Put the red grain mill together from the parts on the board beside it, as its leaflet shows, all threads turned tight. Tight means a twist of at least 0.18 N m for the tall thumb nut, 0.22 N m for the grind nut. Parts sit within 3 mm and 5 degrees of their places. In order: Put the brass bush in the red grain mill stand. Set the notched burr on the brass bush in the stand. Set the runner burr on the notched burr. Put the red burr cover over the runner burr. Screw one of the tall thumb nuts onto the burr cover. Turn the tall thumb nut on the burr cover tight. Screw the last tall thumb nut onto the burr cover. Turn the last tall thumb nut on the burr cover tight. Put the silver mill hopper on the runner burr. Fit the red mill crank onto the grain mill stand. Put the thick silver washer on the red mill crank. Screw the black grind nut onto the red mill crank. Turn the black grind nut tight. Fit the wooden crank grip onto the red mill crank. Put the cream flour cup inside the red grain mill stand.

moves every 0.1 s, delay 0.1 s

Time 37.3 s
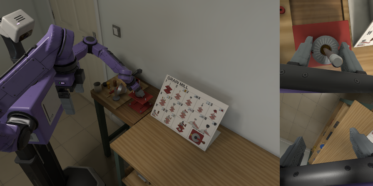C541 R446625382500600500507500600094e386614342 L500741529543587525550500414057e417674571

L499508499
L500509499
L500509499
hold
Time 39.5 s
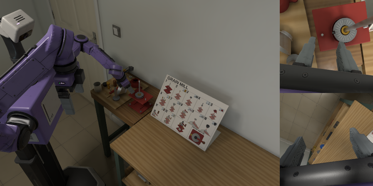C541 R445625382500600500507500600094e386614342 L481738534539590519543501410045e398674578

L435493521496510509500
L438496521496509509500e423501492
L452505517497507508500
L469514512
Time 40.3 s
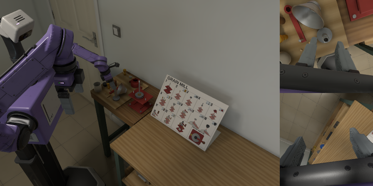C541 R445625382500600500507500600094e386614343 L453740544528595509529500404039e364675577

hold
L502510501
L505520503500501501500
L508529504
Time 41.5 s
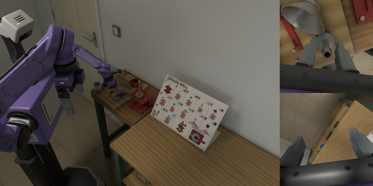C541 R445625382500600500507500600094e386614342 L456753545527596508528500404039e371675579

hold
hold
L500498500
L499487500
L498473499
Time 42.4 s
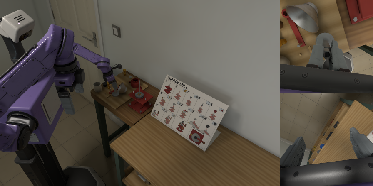C541 R445625383500600500507500600094e386614343 L457740544527596508528500404017e368675578

L537445485500505499500
L542446484500506500500
L545447484500506500500
L545446483500506499500
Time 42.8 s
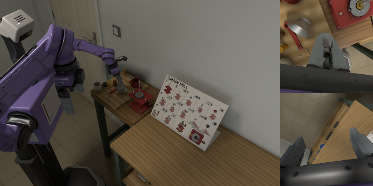C541 R446625383500600500507500600094e386614342 L468723540527596507523500403017e379675580

L545446482500506499500
L544446482500506499500
L544447483500506499500
L544449483500506499500
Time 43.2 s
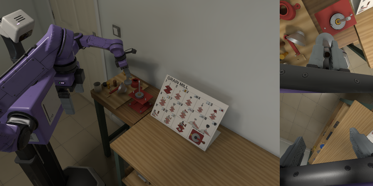C541 R445625382500600500507500600094e386614342 L482707535528596505516500401017e396671579

L545455483500507499500e548484483
L542465483500506500500
L532487487500505500500
L519505492
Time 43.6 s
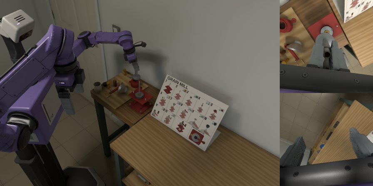C541 R446625382500600500507500600094e386614342 L497693529528596502509500400017e415664572

L508513497
hold
hold
hold
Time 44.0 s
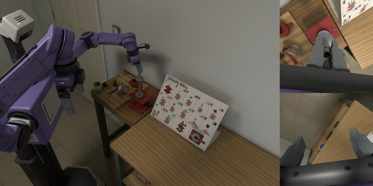C541 R446625383500600500507500600094e386614342 L499696528528596502508500400017e416665571

hold
hold
hold
L499504500
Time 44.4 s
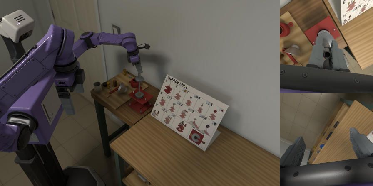C541 R446625382500600500507500600094e386614342 L499697528528596502508500400017e416665571

L498508499500501500500
L498511499
L499513499
L499519500
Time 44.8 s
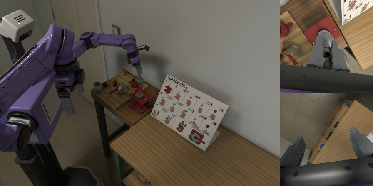C541 R446625383500600500507500600094e386614342 L499699528528596502507500400017e416666572

L499527500
L499537500
L499545500
L499548500
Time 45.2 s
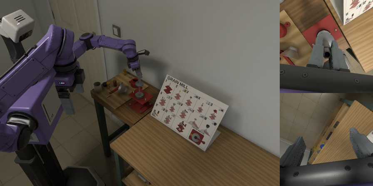C541 R445625382500600500507500600094e386614342 L499708528528596502507500400017e414668572

L499546499
L499537499
L499528500
L499520500
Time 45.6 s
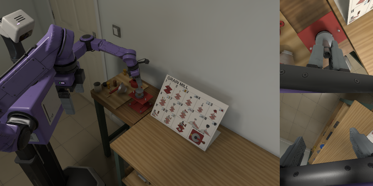C541 R446625382500600500507500600094e386614342 L499723528528596502507500400017e414671573

L500515500
L500510500
hold
hold
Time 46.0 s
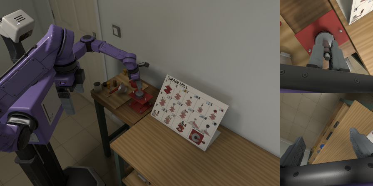C541 R446625382500600500507500600094e386614342 L499728528528596502507500400017e414672573

hold
hold
L500500500500500500510
hold
hold
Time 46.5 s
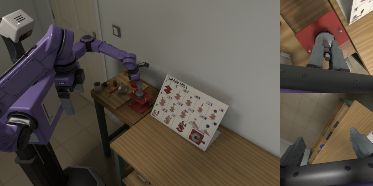C541 R445625382500600500507500600094e386614342 L499728528528596502507500400022e414672573

hold
L499493499
L497481499
L493465502500499499505
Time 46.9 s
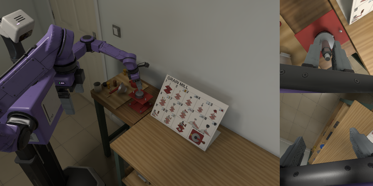C541 R445625382500600500507500600094e386614342 L499728528528596502507500400027e414672573

L488451507
L481454518501497497506
L474471534501495495500
L470493547501493493508
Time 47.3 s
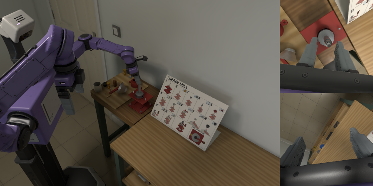C541 R446625382500600500507500600094e386614342 L496715530530595502508500400038e410670575

L468510556501492492500
L468519558502491492509
L468524558502491492500e433508506
L470526558502491492504e437505500
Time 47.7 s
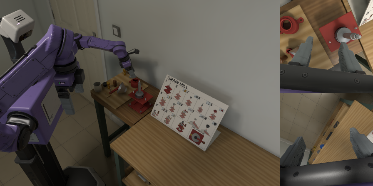C541 R445625383500600500507500600094e386614342 L487715546537593506516500401055e391672579

L473529558502492492500e442503496
L480533557502493493505
L490539555501494494500
L503544550501495495504
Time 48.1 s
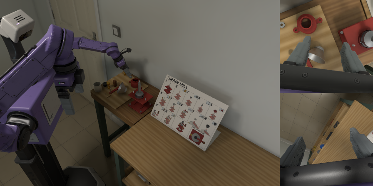C541 R445625382500600500507500600094e386614342 L478725566545588512526500403064e371674579

L515548543
L522546534501498498500
L523539525
L518527516
